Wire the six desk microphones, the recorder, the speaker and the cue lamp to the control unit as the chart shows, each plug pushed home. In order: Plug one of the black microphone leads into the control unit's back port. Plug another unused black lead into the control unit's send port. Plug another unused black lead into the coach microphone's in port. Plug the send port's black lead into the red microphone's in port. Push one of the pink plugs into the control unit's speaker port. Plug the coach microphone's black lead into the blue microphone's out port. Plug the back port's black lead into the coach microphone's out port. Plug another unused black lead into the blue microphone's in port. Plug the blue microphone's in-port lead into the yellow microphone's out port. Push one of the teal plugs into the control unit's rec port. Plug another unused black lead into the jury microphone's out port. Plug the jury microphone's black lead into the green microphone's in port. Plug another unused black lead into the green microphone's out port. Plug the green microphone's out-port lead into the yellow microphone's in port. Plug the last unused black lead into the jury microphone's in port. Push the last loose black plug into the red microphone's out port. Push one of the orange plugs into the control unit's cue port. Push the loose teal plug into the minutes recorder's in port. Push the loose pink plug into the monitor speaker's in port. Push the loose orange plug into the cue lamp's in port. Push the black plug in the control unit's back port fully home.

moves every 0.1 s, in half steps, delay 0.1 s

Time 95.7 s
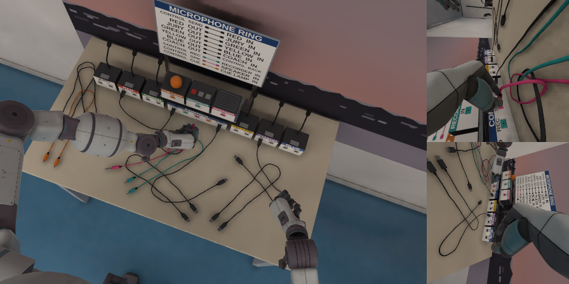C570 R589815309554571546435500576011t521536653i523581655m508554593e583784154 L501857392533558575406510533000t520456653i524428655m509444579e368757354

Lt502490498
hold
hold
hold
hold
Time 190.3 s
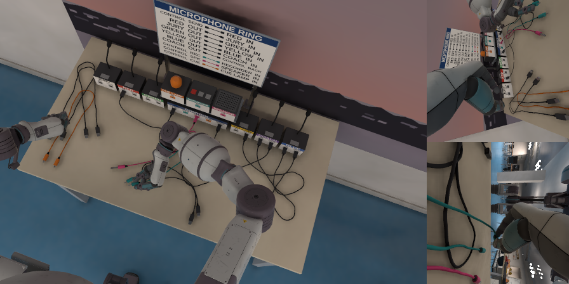C570 R450854336419558487509491401000t520546653i525573656m509556578e553773294 L378816384488570570402501482012t521465654i523419655m508446593e276732279

R516480513501540502500
R517482517499540503500
R520488520499542503500
R524492530501542502500
R526496537501540502500
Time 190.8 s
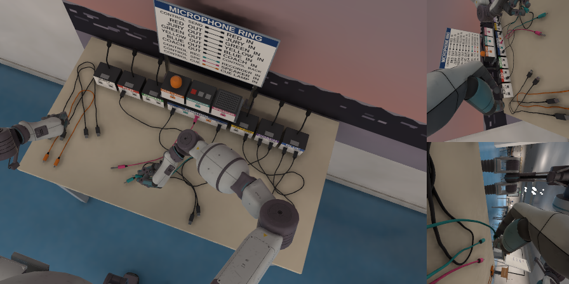C570 R455850342420557517473491404000t519546653i525573656m509556578e567772283 L378816384488570570402501482012t521465654i523419655m508446593e276732279

R528502541501540502500
R528504541501542502500
R529502543501542502500t504519494
R529502543500542500500
R527502543500542500500
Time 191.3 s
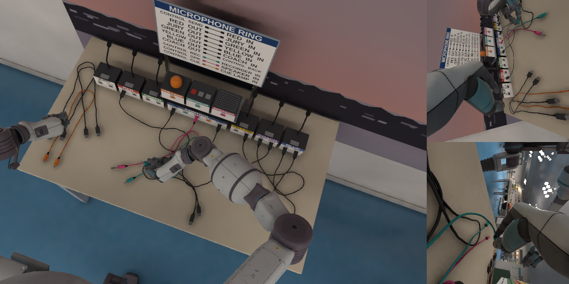C570 R462850354431557544441491420000t520546653i525573656m509556578e575773273 L378816384488570570402501482012t521465654i523419655m508446593e276732279

R526504542501542502500
R526504542501540502500e521502471
R525502544501540502500
R525500544500542500500
R524504542502542499500
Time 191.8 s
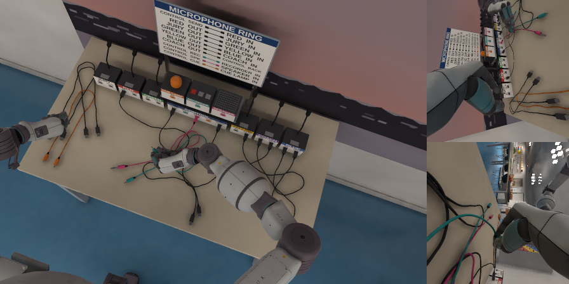C570 R469851367451557565417490446000t520546653i525573656m509556578e580774267 L378816384488570570402501482012t521465654i523419655m508446593e276732279

R525502544503542501500
R523504545501540502500
R523502545500540500500
R524502547502542499500
R524504547502542499500
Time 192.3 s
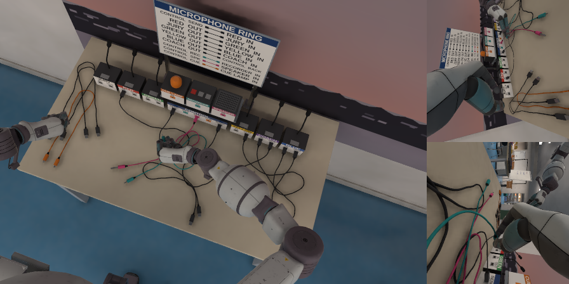C570 R476851379477557579403490479000t520546653i525573656m509556578e581773266 L378816384488570570402501482012t521465654i523419655m508446593e276732279

R524504547500542500500
R522500547500540500500t505519493
R522502547502540499500
R522506547502540499500
R525510544500536500500
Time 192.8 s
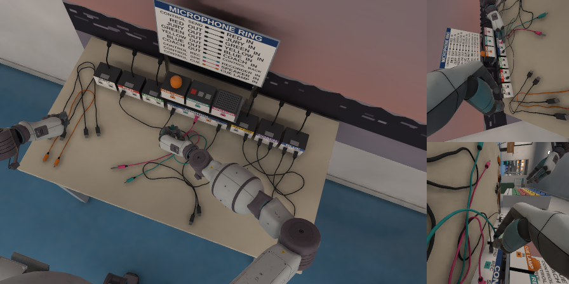C570 R484851392506557582401490514000t520546653i525573656m509556578e578770272 L378816384488570570402501482012t521465654i523419655m508446593e276732279

R523516539500530500500
R525522533499524498500
R520522527501518497500
R515516518502512499500
R507512508
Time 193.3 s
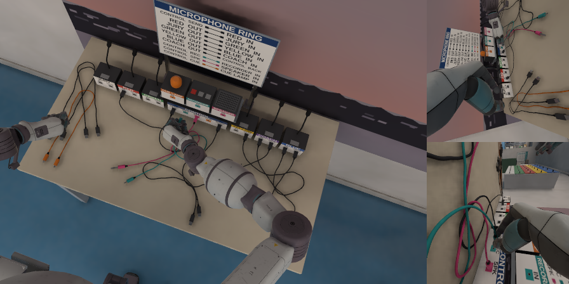C570 R490856400522557579406490533000t520546653i525573656m509556578e573772276 L378816384488571570402501482012t521465654i523419655m508446593e276732279

R503504503500502500500t504513496i501485495
Rt504509498i501489497
hold
Rt502510497
Ri501490497
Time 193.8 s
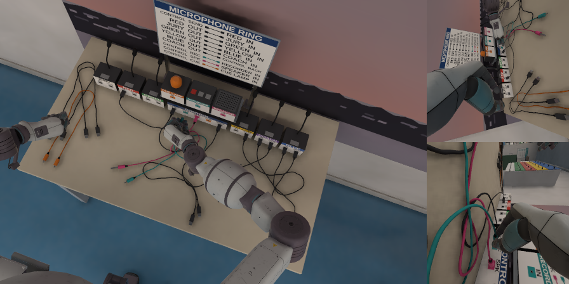C570 R490856400523557579406490534000t522545654i524573656m509556578e573773276 L378816384488570570402501482012t521465654i523419655m508446593e276732279

hold
R501502502t502514496i502487496
R503504508i502486495
R503508509502500499500t501514495
R504508511
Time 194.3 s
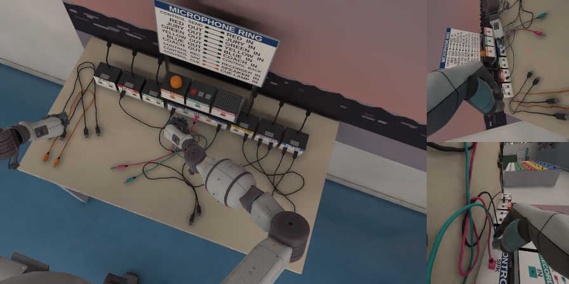C570 R491857401523556580406490534000t522545654i524573656m509556578e572774276 L378816384488570570402501482012t521465654i523419655m508446593e276732279

R503506508
hold
hold
hold
R503500503500502500500
R505500507502502499500
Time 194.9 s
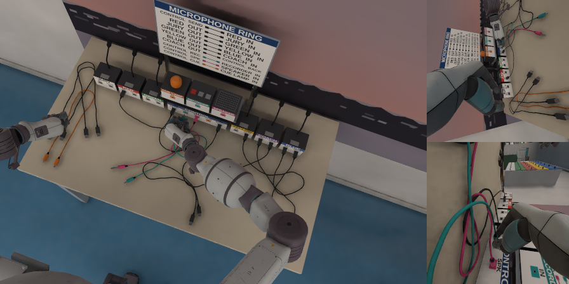C570 R491858402523556580406490534000t521545653i524573656m509556578e571775276 L378816384488570570402501482012t521465654i523419655m508446593e276732279

R506500511
R507500512
R507498512
R504498511
Rt501517495i503483495
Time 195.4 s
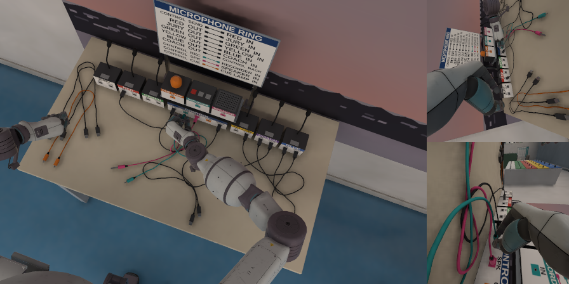C570 R492858405523555580407490534000t521545653i524573656m509556578e571776277 L378816384488570570402501482012t521465654i523419655m508446593e276732279

Rt501519494i503481494
Rt502521492i504478492
Rt502524491i504475490
Rt503529488i506469487m500500501
R505502509t504533485i507466484
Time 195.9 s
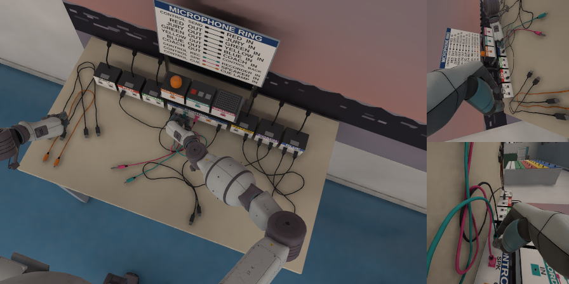C570 R492858405523555580407490534000t521546653i524572656m509556578e571775277 L378816384488570570402501482012t521465654i523419655m508446593e276732279

R507502514t504534485i507465484
R507502519
R509500520
R510500522
R511502524
